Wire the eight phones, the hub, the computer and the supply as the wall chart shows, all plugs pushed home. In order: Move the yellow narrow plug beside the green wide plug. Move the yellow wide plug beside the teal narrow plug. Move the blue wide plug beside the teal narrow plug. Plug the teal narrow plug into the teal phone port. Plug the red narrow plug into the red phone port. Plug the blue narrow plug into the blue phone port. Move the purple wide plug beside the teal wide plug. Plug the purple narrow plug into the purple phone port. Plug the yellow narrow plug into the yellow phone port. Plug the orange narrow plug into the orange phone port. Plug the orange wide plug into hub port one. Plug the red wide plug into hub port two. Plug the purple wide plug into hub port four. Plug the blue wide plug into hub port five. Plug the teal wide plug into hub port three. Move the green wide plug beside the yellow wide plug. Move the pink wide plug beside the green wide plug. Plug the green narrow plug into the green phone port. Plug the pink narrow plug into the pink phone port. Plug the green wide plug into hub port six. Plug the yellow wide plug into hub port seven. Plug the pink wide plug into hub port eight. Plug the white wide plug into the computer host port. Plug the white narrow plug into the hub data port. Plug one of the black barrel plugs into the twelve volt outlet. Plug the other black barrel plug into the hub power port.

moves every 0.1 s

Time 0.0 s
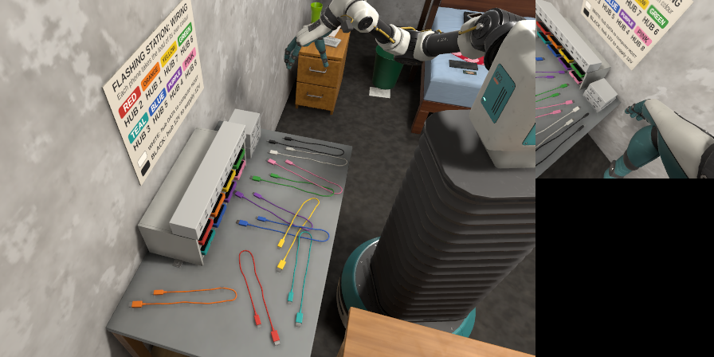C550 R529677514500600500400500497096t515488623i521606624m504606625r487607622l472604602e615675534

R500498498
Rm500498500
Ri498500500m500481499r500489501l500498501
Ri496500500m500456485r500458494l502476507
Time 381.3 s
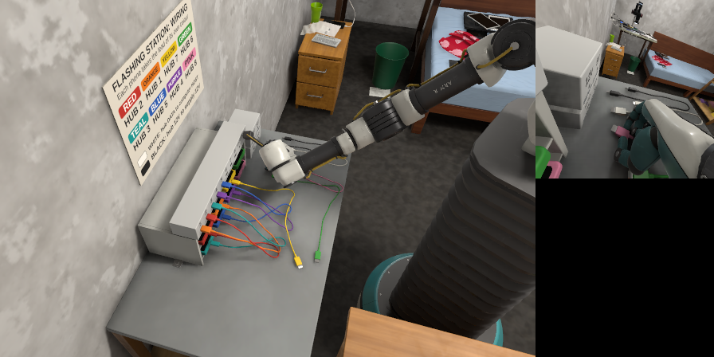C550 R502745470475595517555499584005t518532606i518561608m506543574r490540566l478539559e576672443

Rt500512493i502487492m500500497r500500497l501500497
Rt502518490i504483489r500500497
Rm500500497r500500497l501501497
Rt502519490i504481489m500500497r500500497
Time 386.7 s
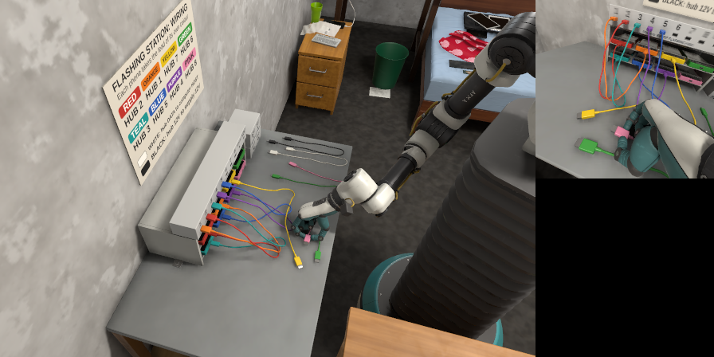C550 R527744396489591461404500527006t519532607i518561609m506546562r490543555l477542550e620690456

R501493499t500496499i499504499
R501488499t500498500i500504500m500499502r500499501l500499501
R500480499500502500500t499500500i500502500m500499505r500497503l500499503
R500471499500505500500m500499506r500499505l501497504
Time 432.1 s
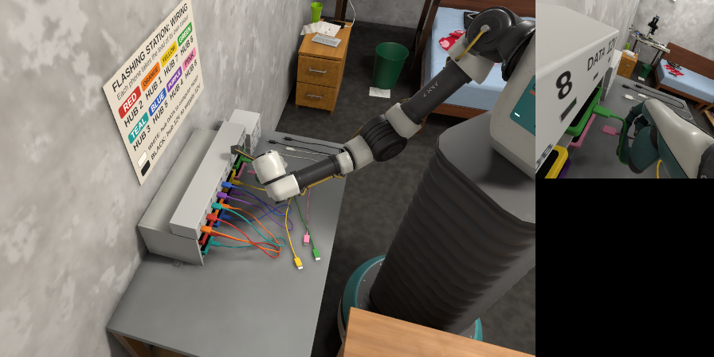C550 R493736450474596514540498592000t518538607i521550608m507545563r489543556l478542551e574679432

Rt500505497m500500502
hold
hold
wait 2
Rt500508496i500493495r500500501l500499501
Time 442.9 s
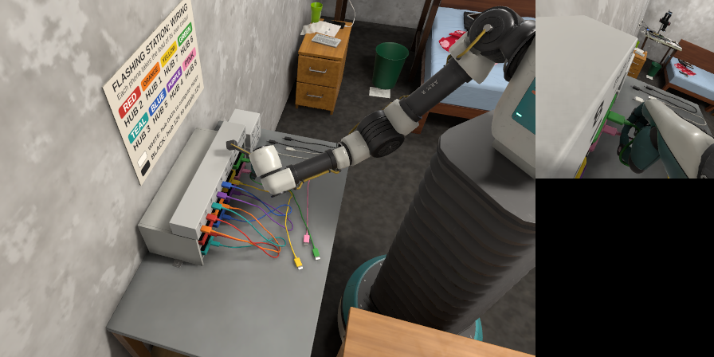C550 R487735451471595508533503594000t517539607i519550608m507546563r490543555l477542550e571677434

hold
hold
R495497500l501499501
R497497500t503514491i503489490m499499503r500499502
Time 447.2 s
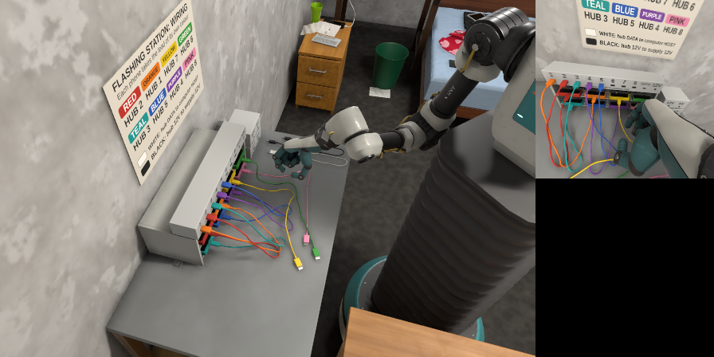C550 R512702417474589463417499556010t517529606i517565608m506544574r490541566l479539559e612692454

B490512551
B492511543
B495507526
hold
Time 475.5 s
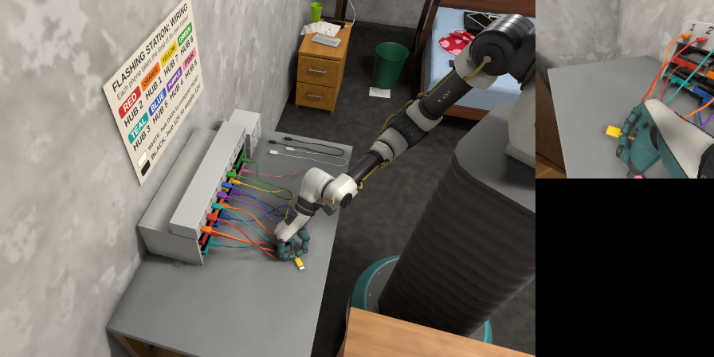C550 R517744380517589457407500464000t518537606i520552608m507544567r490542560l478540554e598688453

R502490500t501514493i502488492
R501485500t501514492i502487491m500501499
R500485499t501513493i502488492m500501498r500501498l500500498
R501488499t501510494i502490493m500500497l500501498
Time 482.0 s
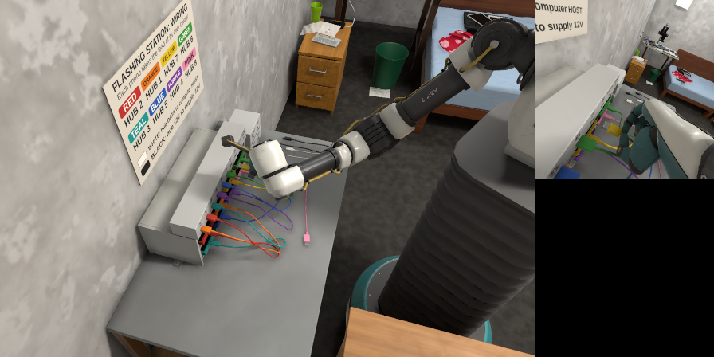C550 R487708430471595508528500596000t518538607i520552609m507545562r490543555l478542550e568675430

R495497502498500494500
R495497502498499495500
R496498502498499495500
R496498502498499496500
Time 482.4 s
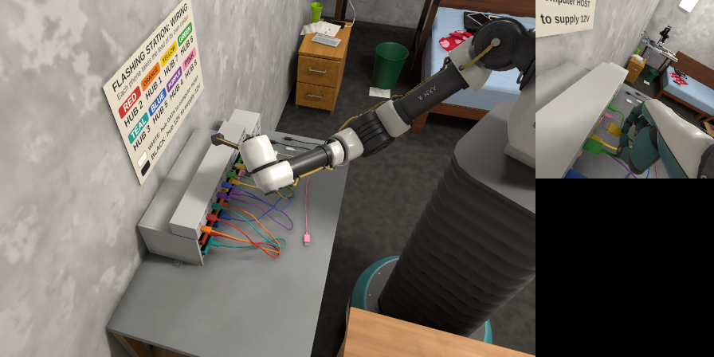C550 R485708430478597505528501596000t518538607i520552609m507545562r490543555l478542550e564671429

hold
hold
R502497500
hold
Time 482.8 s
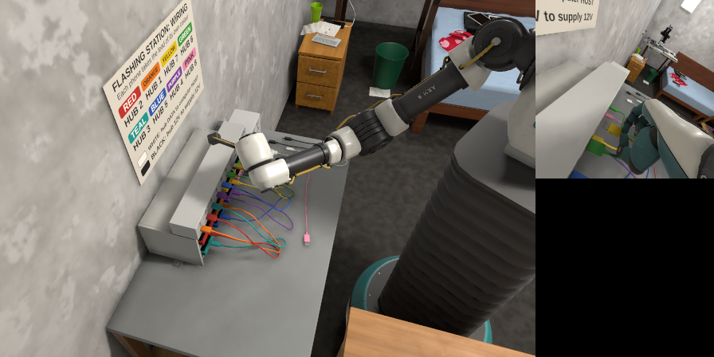C550 R484708431481598504527501596000t518538607i520552609m507545562r490543555l478542550e563671429

hold
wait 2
R499498501499500500500
R496499501498500501500
R495498501
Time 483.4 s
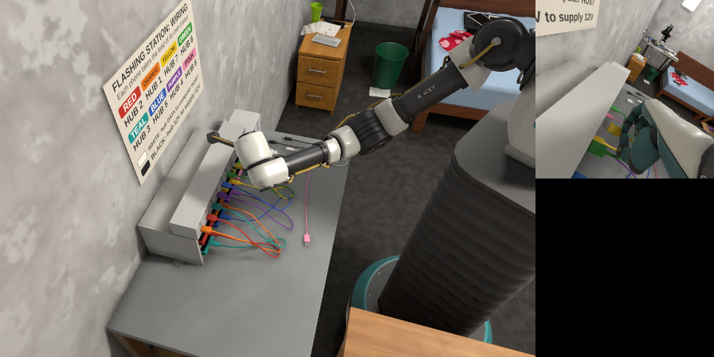C550 R484708431481598503527502596000t518538607i520552609m507545562r490543555l478542550e562670429

R497498501
R497498501
R496498502t501511494i502488492m500500501l501500501
Rt502513492i502487490
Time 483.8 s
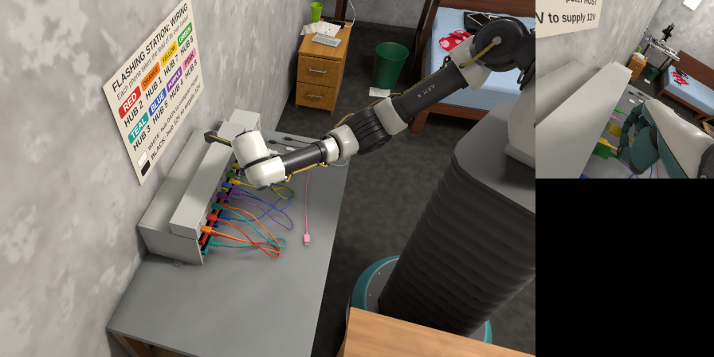C550 R482708431481598502527503596000t517538607i519552609m507545562r490543555l478542550e561669428

Rt503515491i503485489
Rt503517489i504483487
Rt503519488i504482486
Rt504520486i505480484
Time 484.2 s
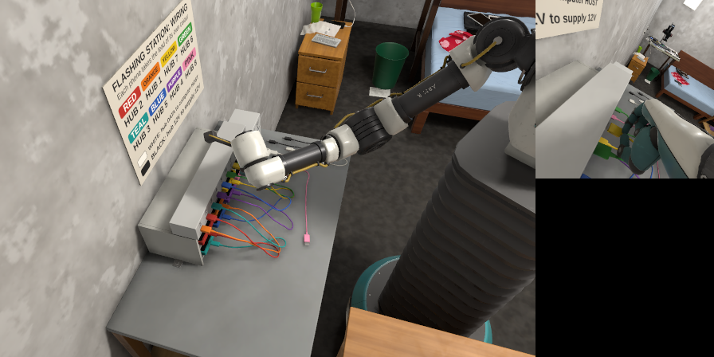C550 R482708431480598502527503596000t517538607i519552609m507545563r490543556l478542551e561669428

R497497501
R495497502
R494497503
R493497503
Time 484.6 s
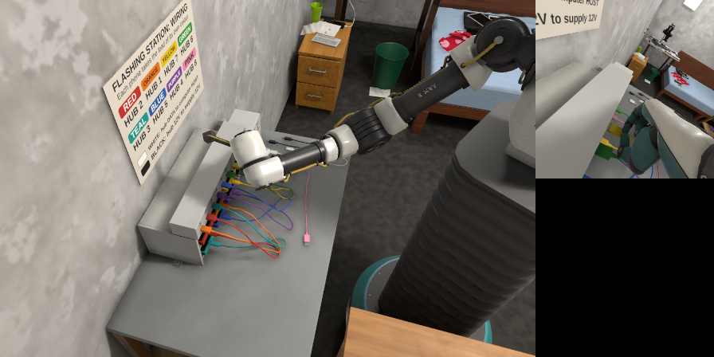C550 R481708431481598502527503596000t516538607i519552609m507545563r490543556l478542551e560668428

R493497503
hold
hold
hold
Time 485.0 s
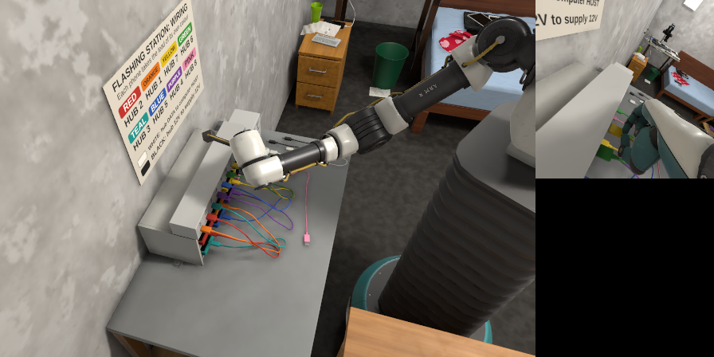C550 R481708432481598502527503596000t515538607i519552609m507545563r490543556l478542551e560668427

R494497502499500501500
R494497502496500502500
R494497502494500502500
R495498502493500502500
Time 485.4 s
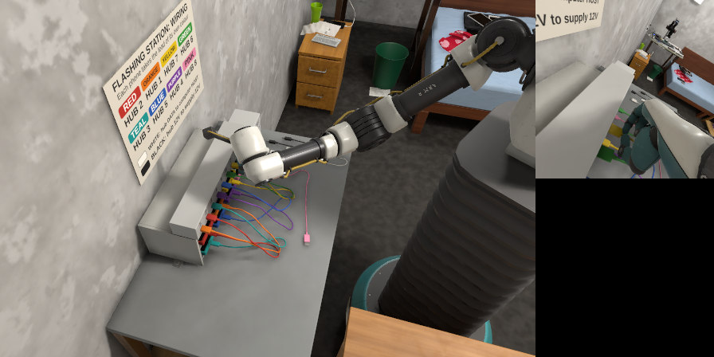C550 R480708432479598497526508596000t515538607i519552609m507545563r490543556l478542551e560668430

R495498501496500501500
R495498501503500500500
R496497500508501498500
R495497501509501498500
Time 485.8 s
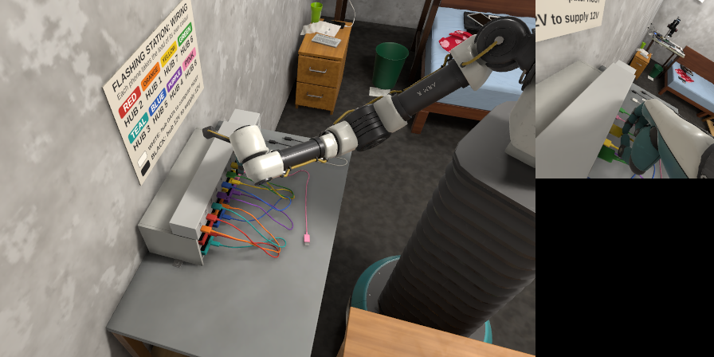C550 R480708432479598499527506596000t515538607i519552609m507545563r490543556l478542551e560668429

R495497501509500498500
R494497502510500498500
hold
R495498502500500501500
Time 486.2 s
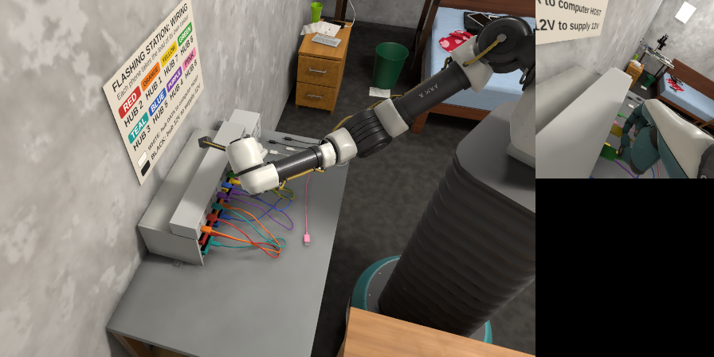C550 R480707432483598510527494596000t515538606i519552609m507545563r490543556l478542551e559665422

R495498503495500502500
R494498503493500502500
R494498503495500502500
hold
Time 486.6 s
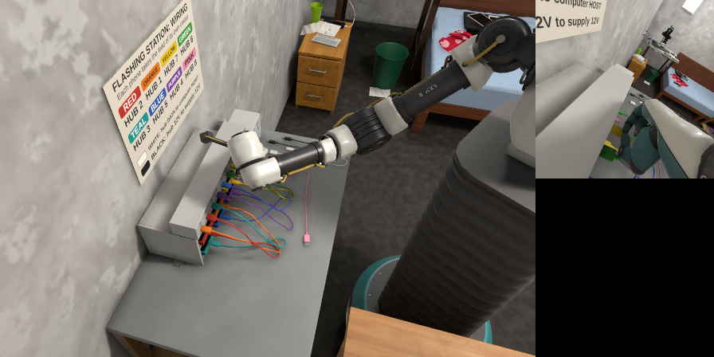C550 R480708432481598503527502596000t515538606i519552609m507545563r490543556l478542551e559667426

R494498503499500501500
hold
hold
R496498502t504518488i504483486m500500501r500500501
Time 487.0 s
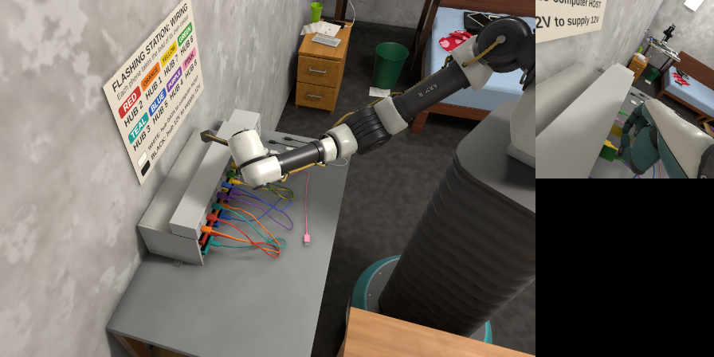C550 R480708432480598502527503596000t515538606i519552609m507545563r490543556l478542551e559667427

R498498501t504508495i502494493m500500502r500500503l500499501
R500498501t502496500i499508498m500500506r500498507l500499504
R502497500t502491500i499513499m499500508r500497508l501498505
R504497500t501489501i497514500r500498506
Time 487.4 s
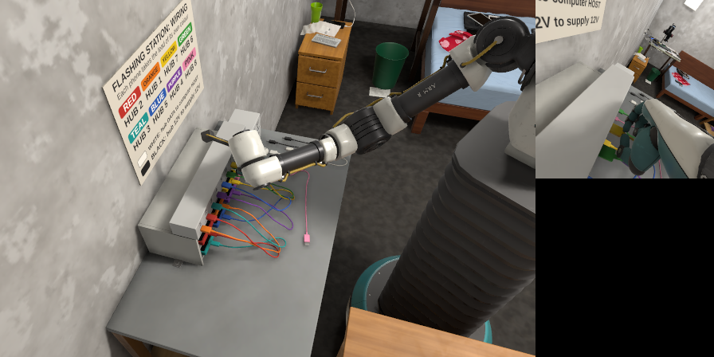C550 R480708432480598502527503596002t517535606i519559607m506545569r490541562l478540555e560668428

R507497499t501491502m500499505r500499503l500500502
R509494498500498500500t501494501i499502500m500500502r500500502l500500502
R510490497501496501500t500498500i500499500m500500501
R514487496502493506500t500502499m500499501l500500502
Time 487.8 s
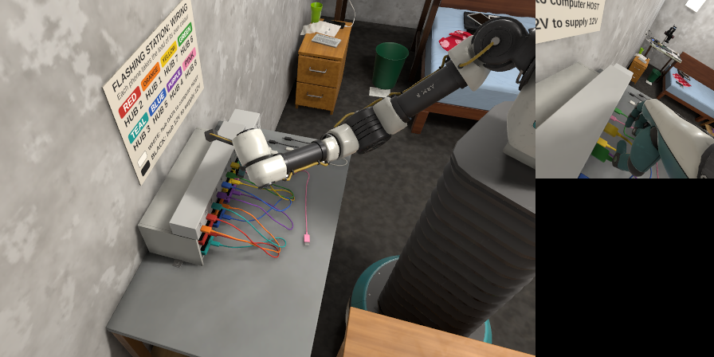C550 R482706431479598502524503597015t518526607i517566607m506544573r490540566l478540558e562670430

R520487495504490511500m500499501
R527489493504485513500i500499500l500500501
R532492490503482512500t500501500
R537497487501478510500l501499501
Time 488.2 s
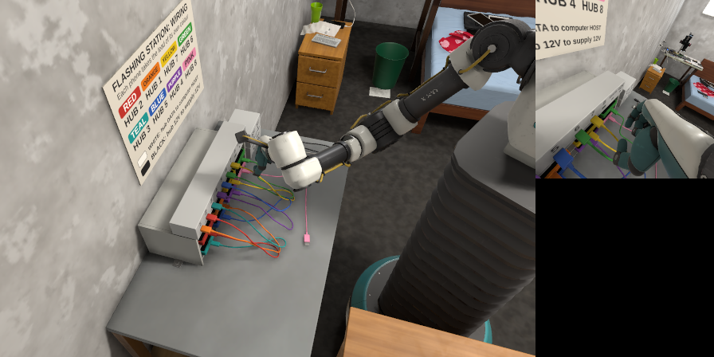C550 R492702428463593501504500600011t518528606i518565607m506543574r490540566l478540559e575680440

R539500485500474507500
R534501487500473505500
R526502490500472505500
R514503494501472505500
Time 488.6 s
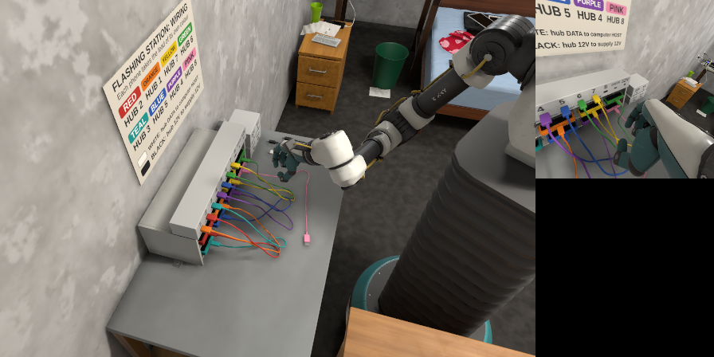C550 R505702422457589486465499594011t518529606i518565607m506543574r490540566l479539560e593685455

R504504497502472504500
R501505496503472504500
R504506493502472503500
R511507488501471501500
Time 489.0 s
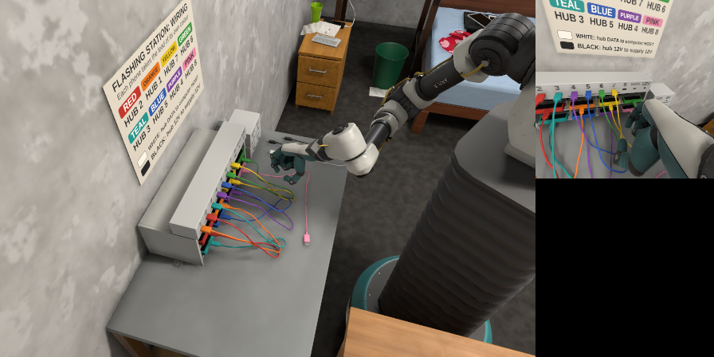C550 R507704421460588474435493576011t518529606i518565607m506543574r490540566l479539560e597678474

R516507485501470500500
R522507483500471498500
R527508482499471497500
R532510480498471496500
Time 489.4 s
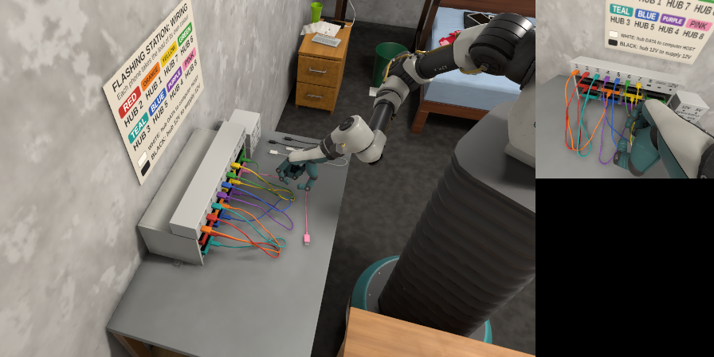C550 R515708414475588460409493542011t518529606i518565607m506543574r490540566l479539560e597665489

R532515481498473495500
R519529490499481496500
R505543498500489498500
R500548498500494499500
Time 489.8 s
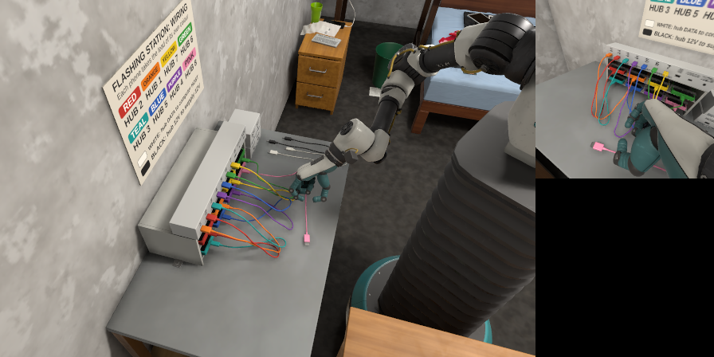C550 R526720409495589454400499509011t518529606i518565607m506543574r490540566l479539560e603666491

R502543495499496499500
R504532494
R504521494500499500500
R502509496500499500500
